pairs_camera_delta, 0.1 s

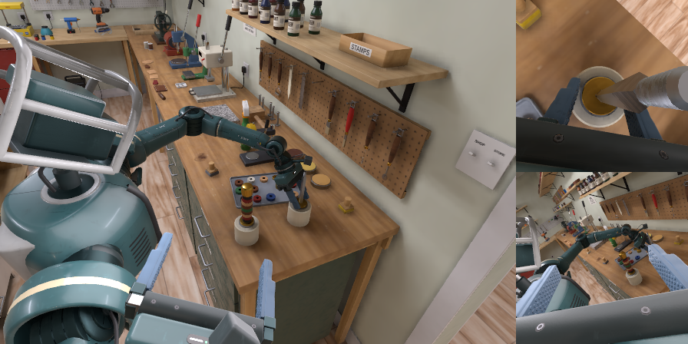R -49 101 351, 7 -53 85, 95 29 10, 110. L 148 98 1042, 42 87 25, -57 47 -67, 54. Base. Camera 778, 3 -81 -59

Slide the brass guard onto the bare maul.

R: position x=+0 y=+0 z=+0 | L: position x=-9 y=-7 z=+2 | base forward=+0 left=+0 turn_left=+0.0
